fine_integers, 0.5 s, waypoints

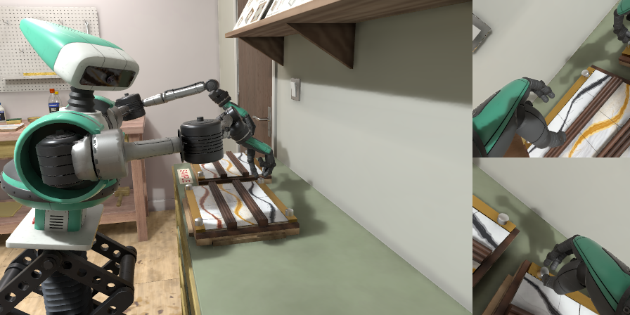R 581 132 91, 2 0 -100, 100 0 2, 13, tips 15 33 125, 24 61 126, 7 62 125, -10 40 66, -21 39 59. L 571 396 170, 0 0 -100, -95 32 0, 65, tips 15 -7 124, 24 -87 125, 6 -87 125, -10 -40 66, -21 -40 59. Base. Camera 247 -1042 463, 20 95 -25, 98 -21 -2
58134,13249,9133,22083,22128,184,1346,1477,3318,12471,2387,6124,12559,672,6204,12521,-977,4050,6604,-2121,3916,5942,57070,39622,17036,-18330,25483,61,6510,1455,-663,12408,2374,-8666,12534,640,-8681,12509,-972,-4004,6579,-2146,-3958,5924,0,0,0

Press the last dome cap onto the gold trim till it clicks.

58134,13249,8333,22110,22143,132,428,1518,3922,12358,2352,5650,12527,616,5896,12474,-976,3995,6468,-2129,3909,5772,57045,39613,17061,-18337,25444,14,6563,1465,-718,12405,2369,-8620,12532,633,-8636,12512,-975,-4018,6582,-2176,-4033,5760,0,-34,-3
